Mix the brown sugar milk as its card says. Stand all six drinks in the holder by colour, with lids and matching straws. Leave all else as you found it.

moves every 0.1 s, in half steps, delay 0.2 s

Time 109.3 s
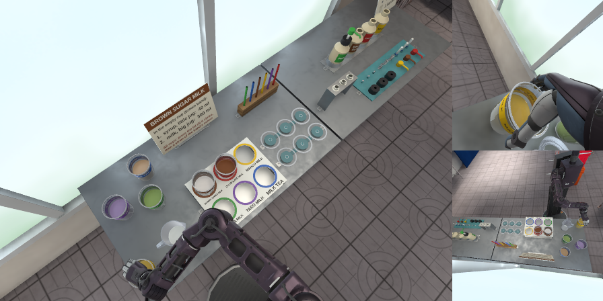C568 R430764231499600500405500533081t512482599i518597599m503597601r489596598l477593582e498699270

Rt502517505m500496503r499490502
Rt501518504m501492501r499490502
Rt499517504m501492501r500490501
Rt498515503r500490501
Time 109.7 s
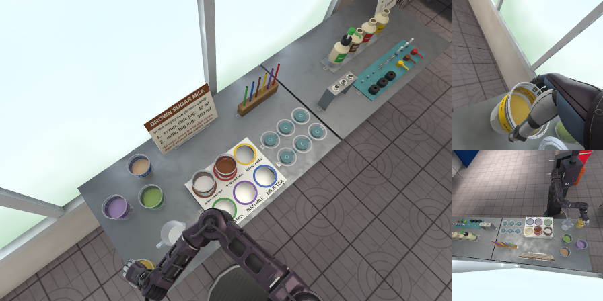C568 R429764231499600500405499533081t511490603i518597599m502590603r487586601l476593582e498699270

Rt496512502m501490501
Rt496513502
hold
hold
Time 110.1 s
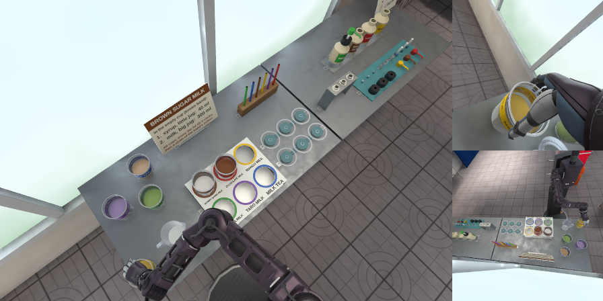C568 R430763231499600500405499533081t511492604i518597599m502590603r487586601l476594582e498699270

R502482498e496480503
R500458498e497466507
R498420498
R500392498
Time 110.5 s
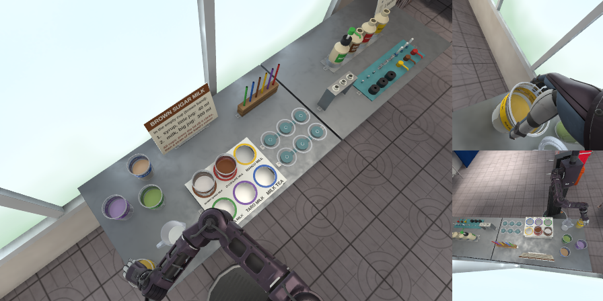C568 R430763231500600500405500533081t510493604i518597599m503590603r487586601l476594582e498698270

R504378499e505420515
R509378507500502500500
R518386521502506498500e519388513
R529396536502512498500e531384515
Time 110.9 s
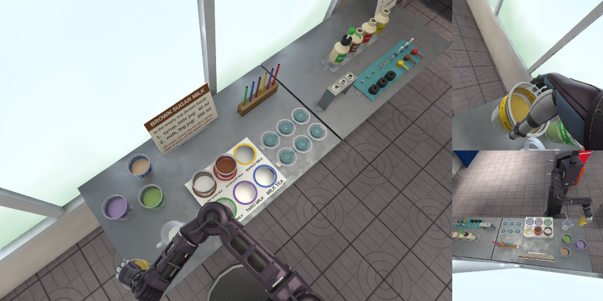C568 R430744231499600499406499533081t510493604i518597599m503590603r487586601l476594581e499686272

R542410556500518500500e548390518
R554428568500524500500e564420529
R563450580500526500500e572436530
R568468586502528498500e577456533
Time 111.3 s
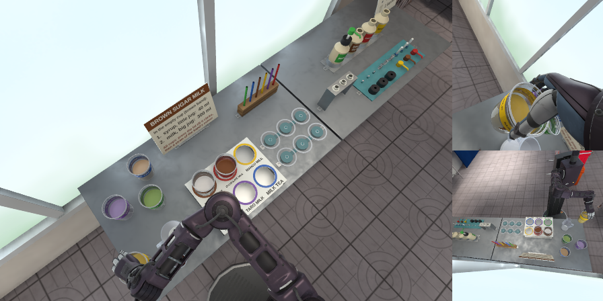C568 R435724239500600500408500540081t510493604i518597599m503590604r487585601l476594581e505665276

R568482588502528498500e579474535
R568486588502530500500e580476531
R568488590502530500500e582480526
R570488587502528500500e581492524
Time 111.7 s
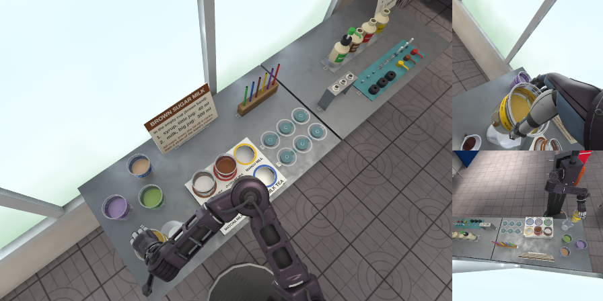C568 R448717256500600500417500556081t510493604i518597599m503590604r487586601l476595581e520656283

R570490587500528498500e583504524
R570490589500530498500e583512522
R570490589502530498500e582516518
R570488589502530500500e579516513
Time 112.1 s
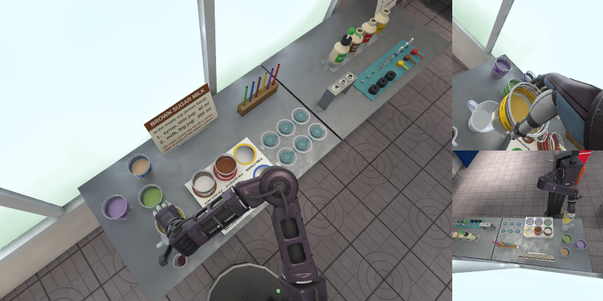C568 R462715275499600500430500572081t510493604i518597599m503590604r487585601l476595581e537654288

R568488588502528500500e577518509
R568488588502528500500e572522506
R568488588502530498500e567524502
R568488588502530498500e561524500
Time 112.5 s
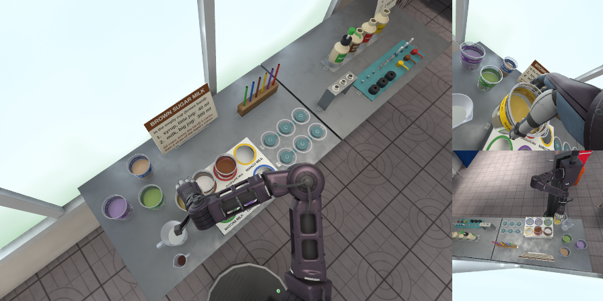C568 R476714293500600499447500585081t510493604i518597599m503590604r487585601l476595581e554658292

R568488588502528500500e557526498
R568488590502528500500e552524497
R570490589502530500500e544518494
R568490588502530498500
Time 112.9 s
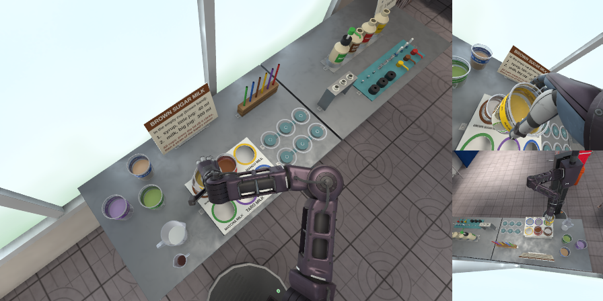C568 R490712312500600500465500594081t510493604i518597599m503590604r487585601l476595581e567663292

R568488588502530500500
R568490588502528500500
R568496590502528500500
R566508586502528498500
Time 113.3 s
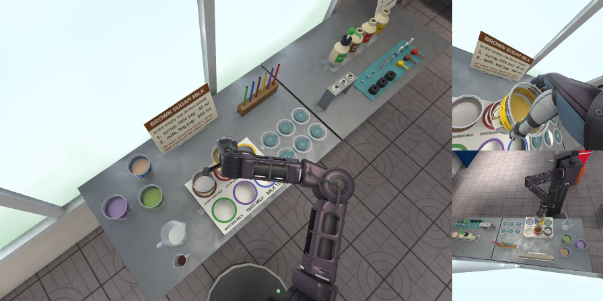C568 R504711331500600499485501599081t510493604i518597599m503589604r487585601l476595581e574667291

R563530580502528498500
R555554572502524500500
R542578554502518500500
R529594538502512500500
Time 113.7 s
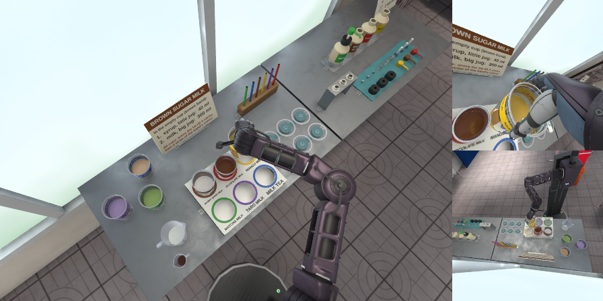C568 R518714349500600499505501600081t510493604i518597599m503590604r487585601l476595581e576670291

R515606518502508500500e485536509
R505602505e483540509
R502568498
R499524496
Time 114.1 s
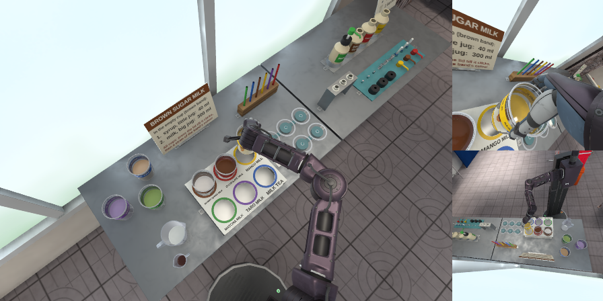C568 R525732358500600500515500599081t510493604i518597599m503590604r486585601l476595581e574675292

hold
R499494494
hold
hold
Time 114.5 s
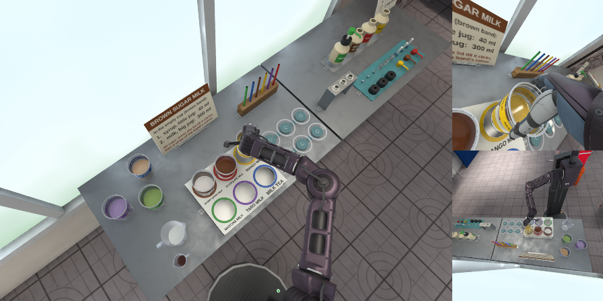C568 R525741358500600500515500599081t510493604i518597599m503590604r486585601l476595581e572679293

hold
R499494496
hold
hold
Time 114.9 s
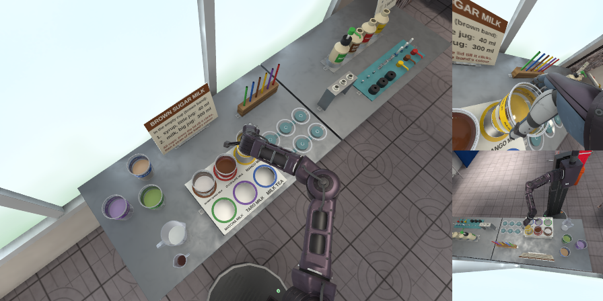C568 R525741358500600500515500599081t510493604i518597599m503590604r486585601l476595581e572679293

hold
R501514494
R501536492
R501552492
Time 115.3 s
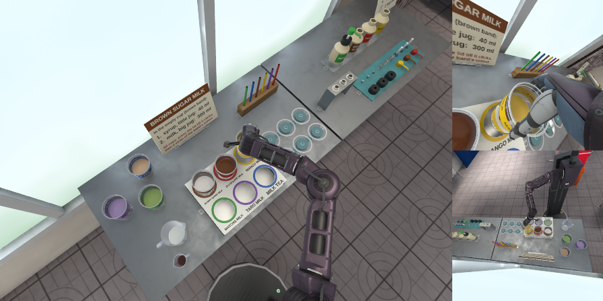C568 R525741358500600500515500599081t510493604i518597599m503590604r486585601l476595581e572679293

R499558496
R499560496
R501558496
R501544496
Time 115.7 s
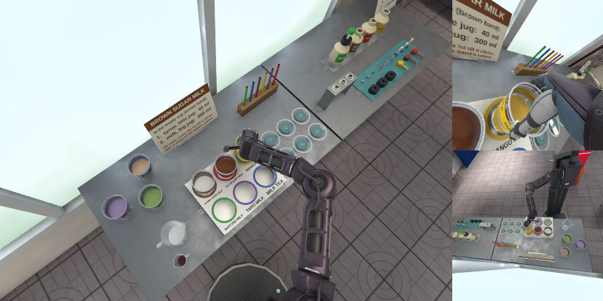C568 R525751358500600500515500599081t510493604i518597599m503590604r486585601l476595581e570681293

R502528498
R500510498
R499500496
hold
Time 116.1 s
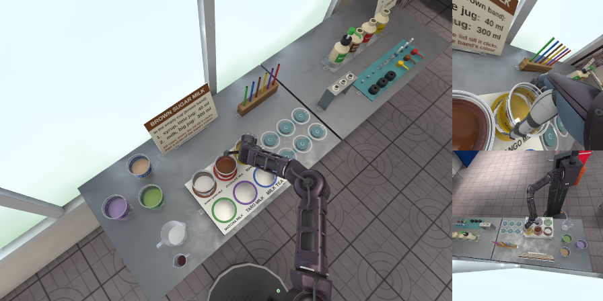C568 R525762358500600500515500599081t510493604i518597599m503589604r486585601l476595581e566685294

hold
hold
hold
R500496498t498510502m501494501r500493501
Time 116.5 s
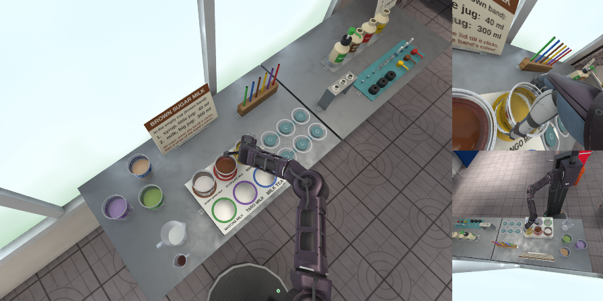C568 R525762357500600500515500599081t510493604i518597599m503590604r486585601l476595581e566685294

Rt499503501m500498500r500498500l500501500
Rt500499499i500501499m500501499r500501500l500501499
R501492496t500497498i500504497m500503498r500503500l500502499
R501464496i500502499m500503498r500503500l500503497
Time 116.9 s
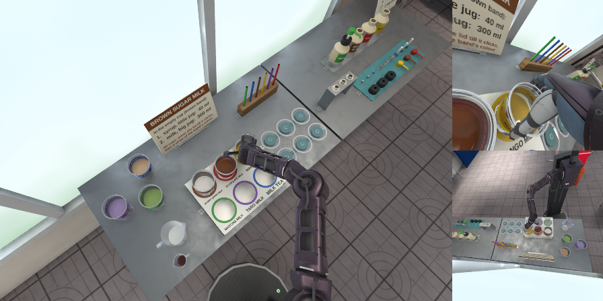C568 R525762358500600500515500599081t510491604i518597599m503590604r486586601l475595581e566685294

R495436493500498500500i500498502
R468438479500488500500i500497502
R436458460500476500500t501495498m500502499r501509497l501501499
R414482448500468500500t502494498m501503500l501500500
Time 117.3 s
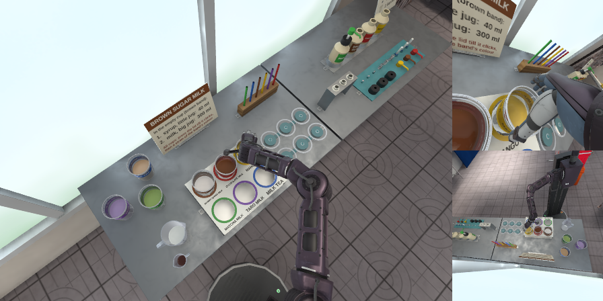C568 R524756357500600500515500599081t510489602i518599598m502593601r487589601l475596580e569683294

R403496442500464500500m501503500r502508497
R403502442500462500500t502496499r502503498
R405502441498462500500t501498499m500501500
R405502441498462500500i500501500r501500500e455496508
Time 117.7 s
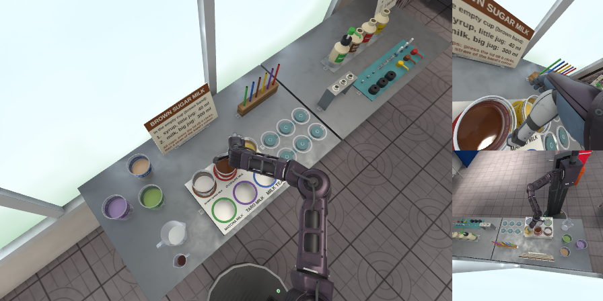C568 R509751348500600500495500600081t512484600i518596600m503596601r488598598l476595580e566682294

R407502441500462500500e450494505
R405500441500464500500
R405500441500464500500
R405500441500464500500
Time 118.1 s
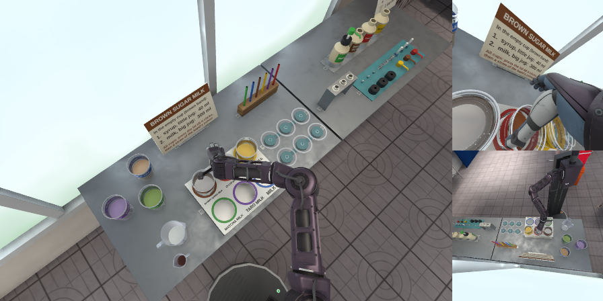C568 R490751337500600500469500595081t513482599i518597600m503597601r489599598l476595580e557681295

R407502441500462500500
R407502441500462502500
R407500441500462502500
R407500441500464500500e429496486
